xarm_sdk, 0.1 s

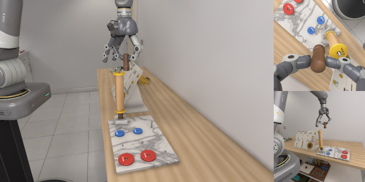R 581 34 368, 1 -1 -100, -83 55 -1, 23, tips 0 -27 158, 30 97 176, 0 20 160, -30 95 176. Camera 649 -740 516, -2 93 -35, 100 2 0
arm.set_servo_cartesian([581.3, 34.4, 368.4, -179.4, 0.0, -123.6])
arm.set_gripper_position(131)
arm.move_thumb(0.0, -26.6, 157.6)
arm.move_index(30.3, 97.0, 175.7)
arm.move_middle(0.0, 20.2, 159.9)
arm.move_ring(-30.3, 95.0, 176.0)

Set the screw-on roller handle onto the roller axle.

arm.set_servo_cartesian([556.4, 64.7, 373.3, -180.0, 0.2, -116.1])
arm.set_gripper_position(48)
arm.move_thumb(0.0, -19.8, 155.1)
arm.move_index(30.3, 96.9, 175.8)
arm.move_middle(0.0, 8.2, 154.0)
arm.move_ring(-30.3, 94.6, 176.1)
